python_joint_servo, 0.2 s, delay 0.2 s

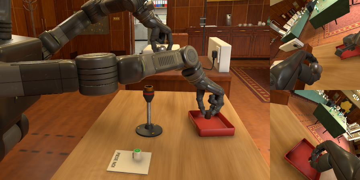R joints 101 0 -93 41 -109 58 -143, 729 16 864, 1 0 -100, 98 18 0, 14, tips 15 31 124, 25 60 126, 6 60 125, -10 43 56, -22 42 51. L joints 137 34 -108 92 85 -84 77, 579 180 1053, 0 0 -100, -93 -36 0, 29, tips 15 -24 124, 24 -68 125, 7 -69 125, -10 -43 56, -22 -42 51. Torso joints 182. Base. Camera 486 -734 1187, -2 95 -30, 100 1 -3
right.servo_j([1.766, -0.003, -1.620, 0.718, -1.894, 1.017, -2.488])
right.gripper.move(0.014)
right.move_thumb(0.015, 0.031, 0.124)
right.move_index(0.025, 0.060, 0.126)
right.move_middle(0.006, 0.060, 0.125)
right.move_ring(-0.010, 0.043, 0.056)
right.move_little(-0.022, 0.042, 0.051)
left.servo_j([2.395, 0.591, -1.883, 1.613, 1.480, -1.473, 1.337])
left.gripper.move(0.029)
left.move_thumb(0.015, -0.024, 0.124)
left.move_index(0.024, -0.068, 0.125)
left.move_middle(0.007, -0.069, 0.125)
left.move_ring(-0.010, -0.043, 0.056)
left.move_little(-0.022, -0.042, 0.051)
torso.move(0.182)
base.move(0.000, 0.000, 0.000)

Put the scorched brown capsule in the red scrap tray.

right.servo_j([1.724, -0.005, -1.639, 0.713, -1.917, 0.973, -2.471])
right.gripper.move(0.000)
right.move_thumb(0.017, 0.046, 0.120)
right.move_index(0.023, 0.052, 0.123)
right.move_middle(0.005, 0.055, 0.123)
left.gripper.move(0.015)
left.move_thumb(0.018, -0.054, 0.113)
left.move_index(0.022, -0.052, 0.120)
left.move_middle(0.006, -0.054, 0.119)
left.move_ring(-0.010, -0.042, 0.056)
left.move_little(-0.021, -0.041, 0.052)
